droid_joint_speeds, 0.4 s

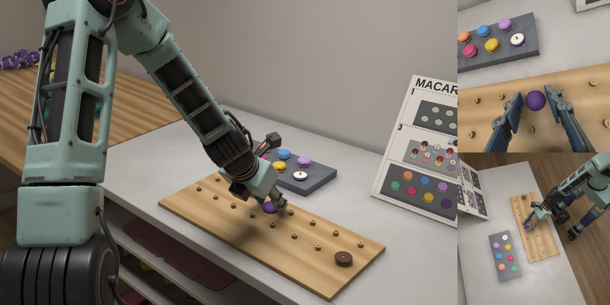R joints -28 32 -32 125 -40 -17 -121, 600 -9 840, 64 -3 -77, -15 -99 -8, 43. Torso joints 275. Camera -259 -383 1421, 78 43 -44, 47 -88 -3

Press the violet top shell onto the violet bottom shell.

[0.00, 0.00, 0.00, 0.00, 0.00, 0.00, 0.00, 0.76, 0.000]
